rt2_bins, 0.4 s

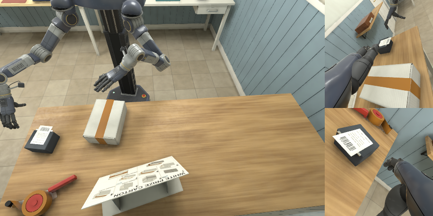R 659 -377 907, 1 0 -100, 96 29 1, 96, tips 15 -32 111, 21 125 111, 4 125 113, -12 125 109, -30 121 89. L 468 160 1053, 14 -17 -97, -60 77 -22, 27, tips 55 -104 74, 27 -143 97, 5 -150 106, -18 -145 98, -40 -124 84. Base. Camera 1025 483 1745, -54 -4 -84, -12 99 3

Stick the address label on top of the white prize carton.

0 130 128 126 128 128 128 0 128 128 128 128 128 128 128 128 128 128 128 128 128 128 128 130 127 127 128 128 128 182 128 128 128 128 128 128 128 128 128 128 128 128 128 128 128 128 128 128
